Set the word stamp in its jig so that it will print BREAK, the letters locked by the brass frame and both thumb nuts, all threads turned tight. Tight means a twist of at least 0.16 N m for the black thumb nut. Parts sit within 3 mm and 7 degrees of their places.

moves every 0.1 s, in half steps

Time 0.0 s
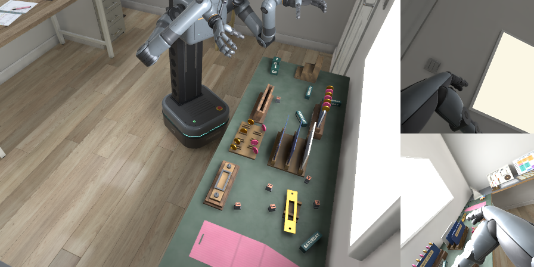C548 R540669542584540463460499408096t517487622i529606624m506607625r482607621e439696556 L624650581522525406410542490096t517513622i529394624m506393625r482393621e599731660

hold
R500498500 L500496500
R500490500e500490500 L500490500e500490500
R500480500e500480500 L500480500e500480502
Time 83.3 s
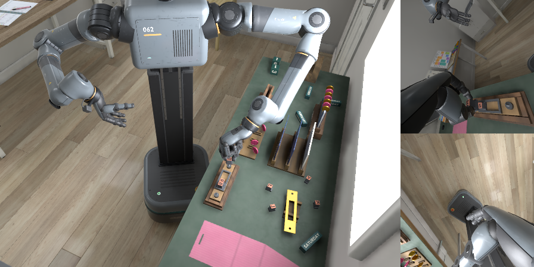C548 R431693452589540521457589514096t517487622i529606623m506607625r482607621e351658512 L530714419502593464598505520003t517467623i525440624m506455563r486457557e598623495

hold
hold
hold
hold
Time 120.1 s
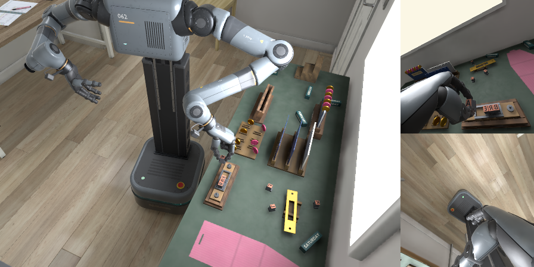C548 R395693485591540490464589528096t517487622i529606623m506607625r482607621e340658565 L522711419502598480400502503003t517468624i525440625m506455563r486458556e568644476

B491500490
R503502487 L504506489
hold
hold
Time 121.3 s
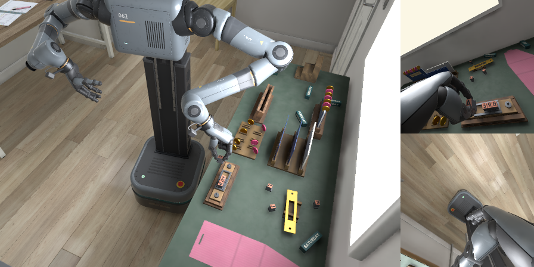C548 R396694485591540490464589528096t517487622i529606623m506607625r482607621e341658569 L521712419501598480400503505003t518468624i525440625m506455563r486458556e568644476

L474500510500506500500
L477502507504506501500t503484495
L487502505
L497500503500502500500
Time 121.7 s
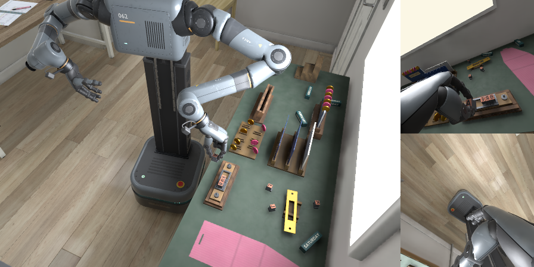C548 R396694485591540490464589528096t517487622i529606623m506607625r482607621e341658569 L517712421500598481400502509003t517468624i525440625m506455563r486458556e567646475

L500500500500502500500
hold
L500500500
B501500502
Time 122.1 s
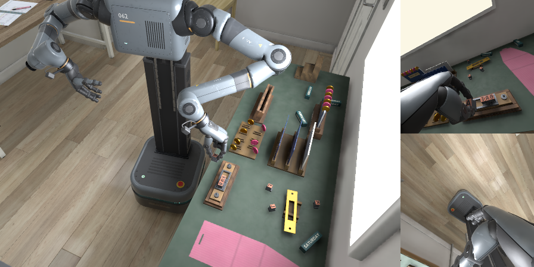C548 R396694485591540490464589528096t517487622i529606623m506607625r482607621e341658569 L517712421500598481400502510003t517468624i525440625m506455563r486458556e567646475

B508500512
B520501529
L501502496 B531501546
R501502487 L502506491 B535502552
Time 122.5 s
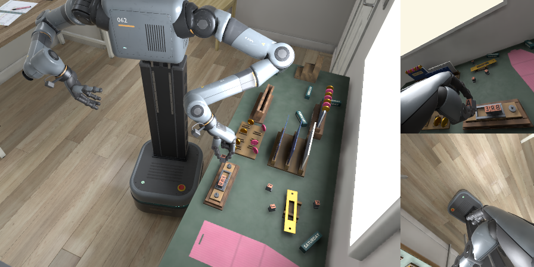C548 R399694470592540498462589524096t517487622i529606623m506607625r482607621e337658552 L526712418502598481400502500003t517468624i525440625m506455563r486458556e570646476

B532501546
L502500502 B522501531
hold
L496494511
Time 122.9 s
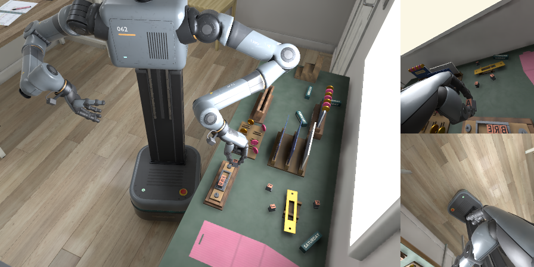C548 R404694457592540506460589522096t517487622i529606623m506607625r482607621e334658530 L535713416503598482400502492003t517468624i525440625m506455563r486458556e574646479

R496498511
hold
hold
hold
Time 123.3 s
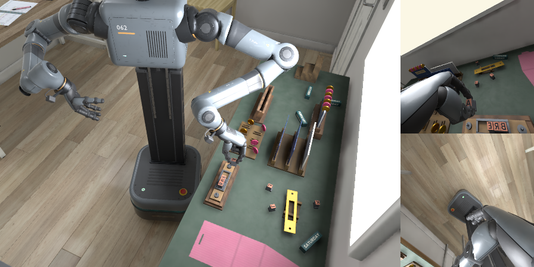C548 R403694458592540505460589522096t517487622i529606623m506607625r482607621e335658532 L533712416504598482400502492003t517468624i525440625m506455563r486458556e573646478

Lt502484495
hold
hold
hold
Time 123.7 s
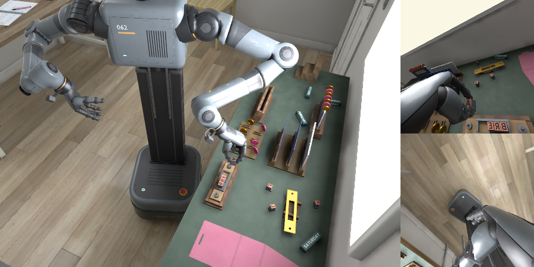C548 R403694458592540505460589522096t517487622i529606623m506607625r482607621e335658532 L533712417504598481400502492003t516468623i525441625m506455563r486458556e573646478

L512500497498496498500
L524498497496494499500
L528500496500492500500
L524502497502492502500
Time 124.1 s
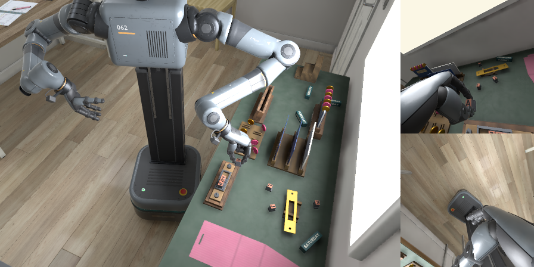C548 R403694458592540506460589522096t517487622i529606623m506607625r482607621e335658532 L538712416505598481401502487003t516468623i525441625m506455563r486458556e574645480

L514500497
hold
hold
L500500500
B499500498
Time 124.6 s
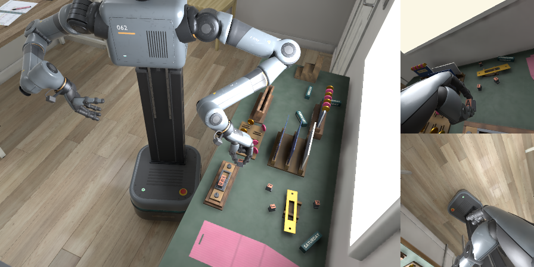C548 R403694458592540506460589522096t517487622i529606623m506607625r482607621e335658532 L539712416505598481401502486003t516468623i525441625m506455563r486458556e574644480

B492500488
B480501471
B469501455
L496494509 B465501451
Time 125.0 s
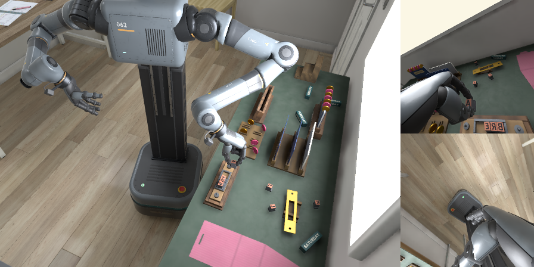C548 R399694469592540498462589526096t517487622i529606623m506607625r482607621e337658549 L531713415503598481400502495003t516468623i525441625m506455563r486458556e571644478

R498498511 B468501457
Lt505484495 B478501470
B491500489
R503502485 L504506489
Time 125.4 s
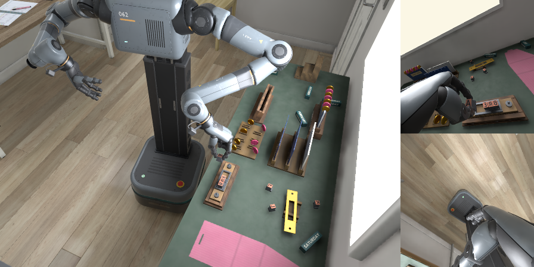C548 R395693487591540488465589528096t517487622i529606623m506607625r482607621e341658571 L521712420501598480400502504003t517468623i525440625m506455563r486458556e568644476

hold
L500500500
hold
R499498506
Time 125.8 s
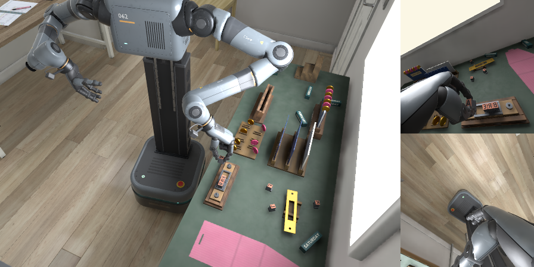C548 R396694485591540490464589528096t517487622i529606623m506607625r482607621e341658569 L522712419501598481400502504003t517468624i525440625m506455563r486458556e568644477

hold
hold
hold
hold
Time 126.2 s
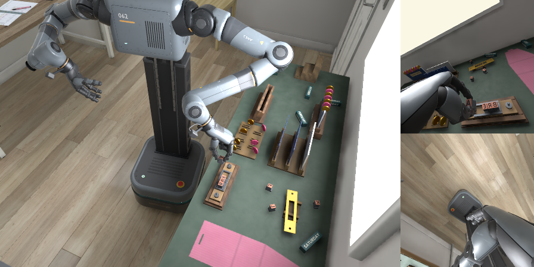C548 R396694485591540489465589529096t517487622i529606623m506607625r482607621e341658569 L522712419501598481400502504003t517468624i525440625m506455563r486458556e568644477

L489496507498502498500
L479496509498506498500
L476500510500508500500
L475504508502508502500
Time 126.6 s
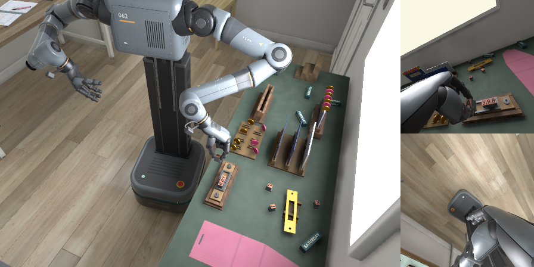C548 R396694485591540489465589528096t517487622i529606623m506607625r482607621e341658569 L518712420501598480400503508003t517468624i525440625m506455563r486458556e567646476

L485502506
hold
L500500500502500500500
hold
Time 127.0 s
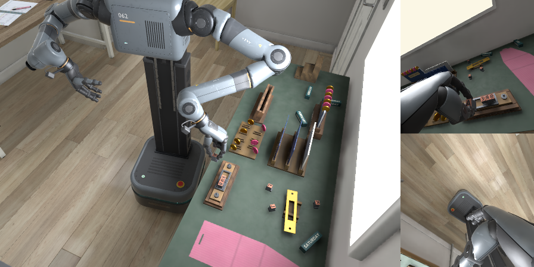C548 R396694485591540489465589528096t517487622i529606623m506607625r482607621e341658569 L517712421500598481400502510003t517468624i525440625m506455563r486458556e566647475

hold
B501500502
B508500511
B519500528
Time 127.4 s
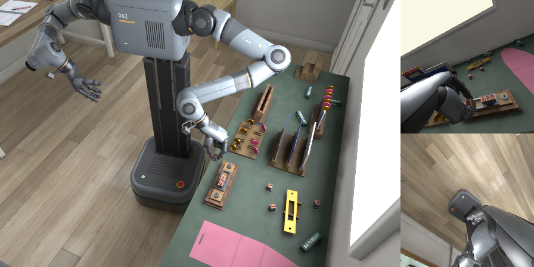C548 R396694484591540490464589528096t517487622i529606623m506607625r482607621e340658567 L517712421501598481400502508003t517468624i525440625m506455563r486458556e567647475

L501502496 B530501545
L502506491 B535502552
L503504493 B533501547
B523501531
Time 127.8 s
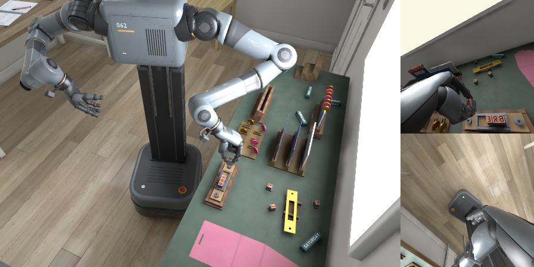C548 R402694460592540504461589523096t517487622i529606623m506607625r482607621e335658536 L532713416503598482400502494003t517468624i525440625m506455563r486458556e572647479

B510500512
L496494511
hold
hold
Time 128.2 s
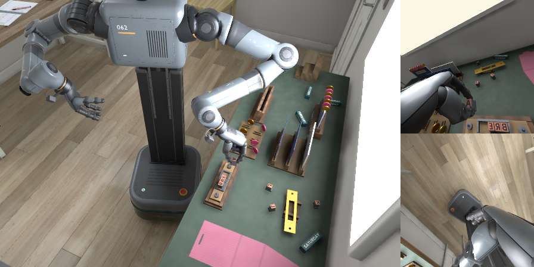C548 R403693459592540506460589522096t517487622i529606623m506607625r482607621e335658531 L533712417504598481400502492003t517468624i525440625m506455563r486458556e573647479

L501502494500500500500
hold
hold
L501498504
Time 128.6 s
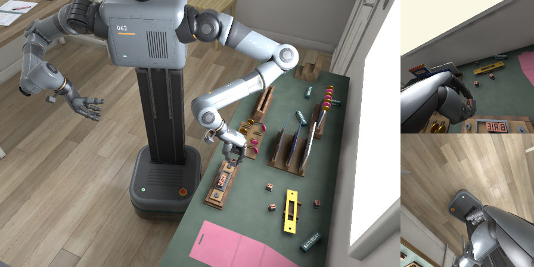C548 R403694458592540505460589522096t517487622i529606623m506607625r482607621e335658532 L534712416504598482400502492003t517468624i525440625m506455563r486458556e573647478

hold
hold
L512500497498496498500
L522498497496494499500
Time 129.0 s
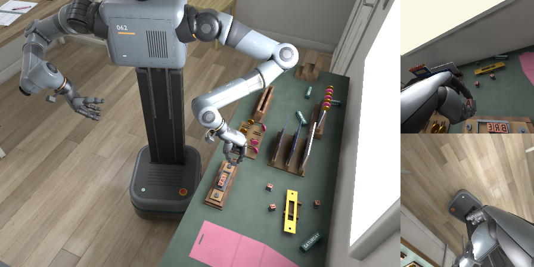C548 R403694458592540505460589522096t517487622i529606623m506607625r482607621e335658532 L535712416504598481400503491003t517468624i525440625m506455563r486458556e573647479

L526498496500492500500
L526500496502492502500
L516502496
Lt503484495
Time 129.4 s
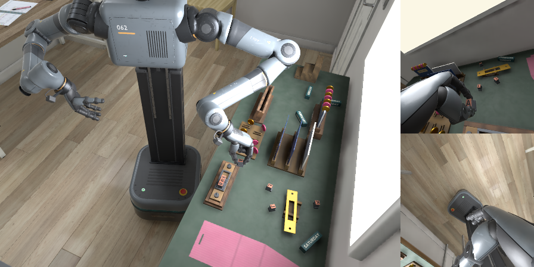C548 R403694458592540506460589522096t517487622i529606623m506607625r482607621e335658532 L539712416505598481401502486003t517468624i525440625m506455563r486458556e574644480

hold
hold
B496500494
B486500480
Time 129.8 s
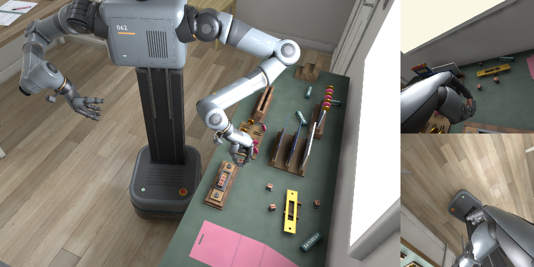C548 R403694459592540505460589522096t517487622i529606623m506607625r482607621e335658533 L539712415505598481401502486003t516468623i525440625m506455563r486458556e574644481

B474501462
L497496507 B466502449
B466502448
L499498504500500500500 B472501461
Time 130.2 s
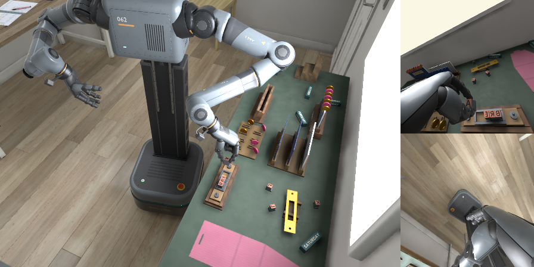C548 R396694480592540493464589527096t517487622i529606623m506607625r482607621e339658561 L525712418502598480400502500003t516468623i525440625m506455563r486458556e569645477

B484500480
L504506491
hold
hold
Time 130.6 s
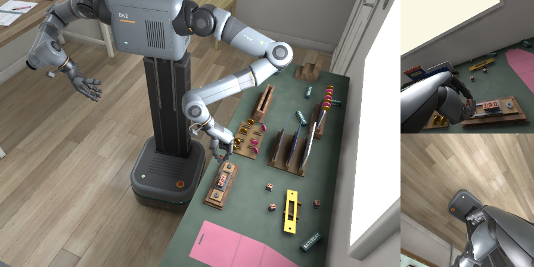C548 R396694485591540489465589529096t517487622i529606623m506607625r482607621e341658570 L522712419501598481400502504003t516468623i525440625m506455563r486458556e568644477

hold
hold
hold
hold
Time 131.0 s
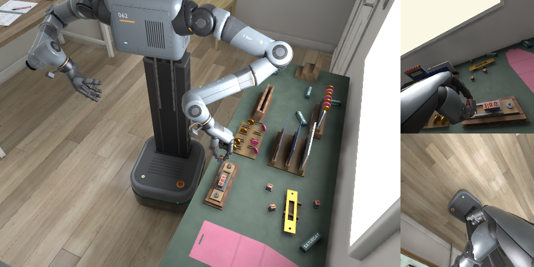C548 R396694485591540489465589528096t517487622i529606623m506607625r482607621e341658569 L522712420501598481400502504003t516468623i525440625m506455563r486458556e568644477

hold
hold
L498498502
L489496507498504498500
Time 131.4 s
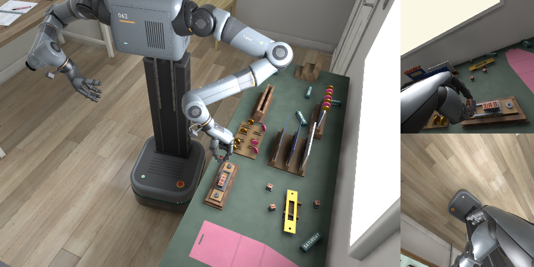C548 R396694485591540489465589528096t517487622i529606623m506607625r482607621e341658569 L522712419501598481400502504003t516468623i525440625m506455563r486458556e568644477

L479496509496506499500
L475500508500506500500
L477504507504508501500
L487502505
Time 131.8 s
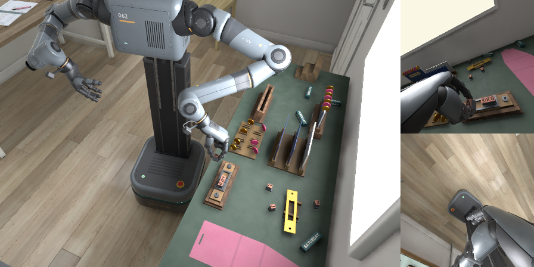C548 R396694485591540489465589528096t517487622i529606623m506607625r482607621e341658569 L517712421501598481400502509003t516468623i525440625m506455563r486458556e567647476

L494500501
hold
hold
B501500502
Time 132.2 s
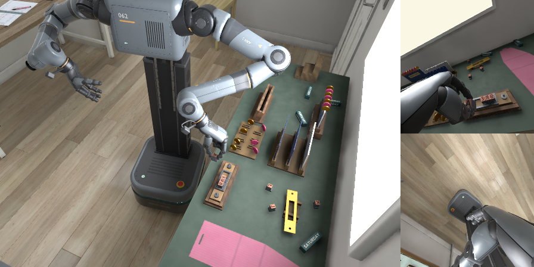C548 R396694485591540489465589528096t517487622i529606623m506607625r482607621e341658569 L516712421500598481400502510003t516468623i525440625m506455563r486458556e566648476

B508500512
B520501529
L501502496 B531501547
R501502487 L502506491 B535502554
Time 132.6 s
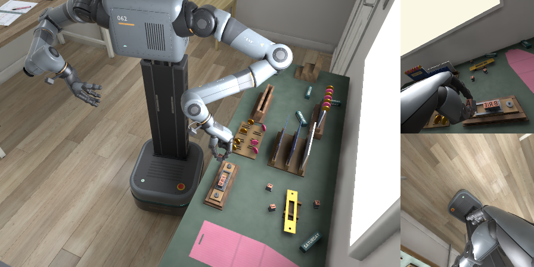C548 R398693474592540496463589525096t517487622i529606623m506607625r482607621e337658553 L523711419502598481400502502003t516468623i525440625m506455563r486458556e569647477

B532502548
B522501533
B509500512
hold
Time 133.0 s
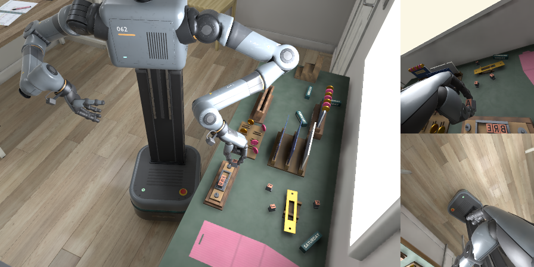C548 R404694456591540506460589522096t517487622i529606623m506607625r482607621e334658530 L535713416503598482400502491003t516468623i525440625m506455563r486458556e573647480

R496498511 L496494509
hold
hold
hold
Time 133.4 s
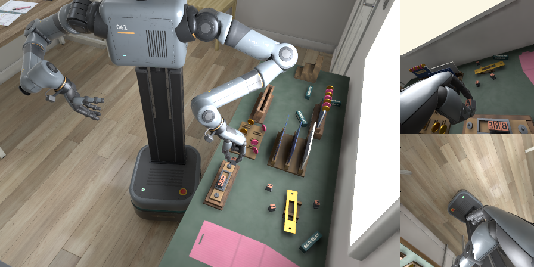C548 R403694458592540505460589522096t517487622i529606623m506607625r482607621e334658532 L533712417504598481400502492003t516468623i525440625m506455563r486458556e573647479

hold
hold
hold
L500500498
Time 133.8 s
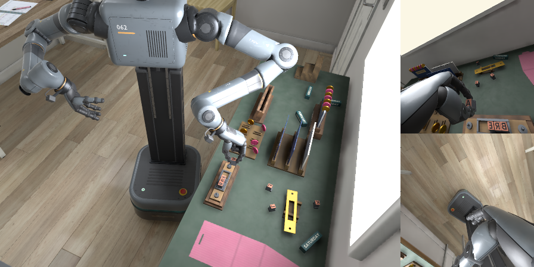C548 R403694459592540505460589522096t517487622i529606623m506607625r482607621e334658532 L533712417504598481400502492003t516468623i525440625m506455563r486458556e573647479

L503500497
L514498497498496498500
L522498499496494499500
L526500498500492500500
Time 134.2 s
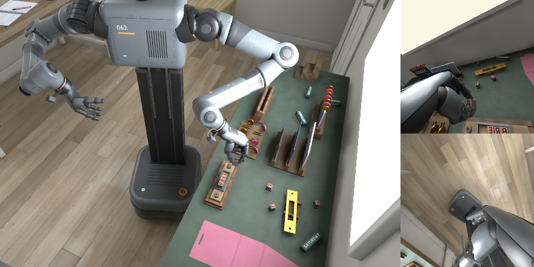C548 R403694458592540505460589522096t517487622i529606623m506607625r482607621e334658532 L536712416504598480401502490003t516468623i525440625m506455563r486458556e574646480

L526502496502492502500
L515502494502496502500
hold
hold
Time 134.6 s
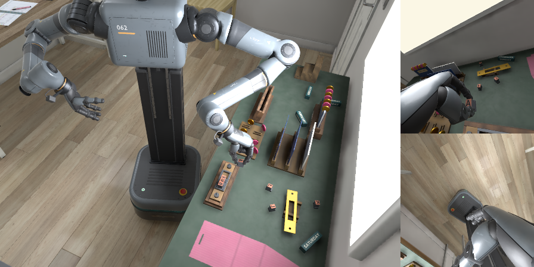C548 R403694458592540505460589522096t517487622i529606623m506607625r482607621e334658532 L540712416504598482401502486003t516468623i525440625m506455563r486458556e574645481

hold
hold
B499500498
B491500487
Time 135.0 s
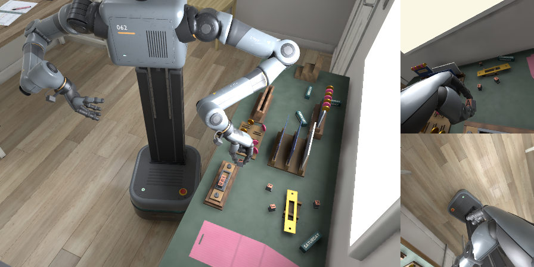C548 R403694458592540505460589522096t517487622i529606623m506607625r482607621e334658532 L539712416504598482401502486003t516468623i525440625m506455563r486458556e574645481

B479501469
L497496505 B469501452
R497498513 B465502446
R498498509 B468502453
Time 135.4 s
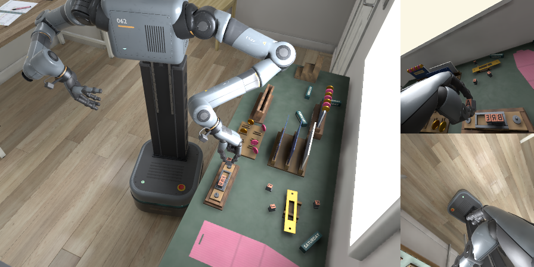C548 R397694477592540495463589526096t517487622i529606623m506607625r482607621e338658558 L527712418502598481400502498003t516468623i525440625m506455563r486458556e570645478

B479501469
hold
R503502485 L504508489
hold
